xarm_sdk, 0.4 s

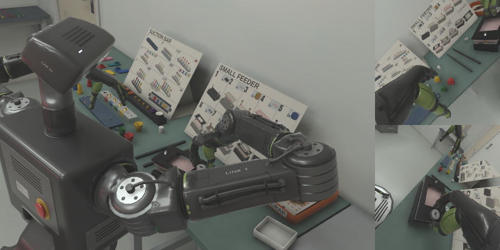R 397 -86 910, 0 0 -100, 22 98 0, 33, tips 15 23 124, 24 70 125, 6 71 125, -10 40 66, -21 39 59. L 380 329 966, 0 0 -100, -90 43 0, 96, tips 15 9 124, 21 -103 125, 4 -102 125, -12 -103 122, -28 -102 104. Base. Camera -315 -624 1563, 66 56 -50, 67 -74 5
right.set_servo_cartesian([397.3, -86.0, 910.5, 179.8, 0.1, 167.3])
right.set_gripper_position(289)
right.move_thumb(14.5, 23.1, 124.1)
right.move_index(23.6, 70.4, 124.9)
right.move_middle(6.4, 71.2, 125.2)
right.move_ring(-10.1, 40.2, 65.8)
right.move_little(-21.3, 39.4, 59.3)
left.set_servo_cartesian([379.7, 328.7, 966.3, 179.9, 0.2, -115.4])
left.set_gripper_position(850)
left.move_thumb(15.0, 8.5, 124.1)
left.move_index(20.7, -102.6, 125.2)
left.move_middle(4.0, -102.5, 124.9)
left.move_ring(-12.2, -102.9, 121.5)
left.move_little(-28.0, -101.8, 103.7)
base.move(0.0, 0.0, 0.0)

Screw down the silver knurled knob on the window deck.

right.set_servo_cartesian([397.6, -85.7, 910.5, 180.0, 0.4, 210.1])
right.set_gripper_position(290)
right.move_thumb(14.6, 22.9, 124.1)
right.move_index(23.6, 69.7, 124.9)
right.move_middle(6.4, 71.3, 125.2)
right.move_ring(-10.1, 40.0, 65.8)
right.move_little(-21.6, 38.7, 59.7)
left.set_servo_cartesian([379.7, 328.9, 966.4, 179.9, 0.1, -115.4])
left.set_gripper_position(849)
left.move_thumb(15.0, 8.7, 124.4)
left.move_ring(-12.1, -102.7, 121.6)
left.move_little(-28.1, -102.5, 103.6)
base.move(0.1, 0.1, 0.0)
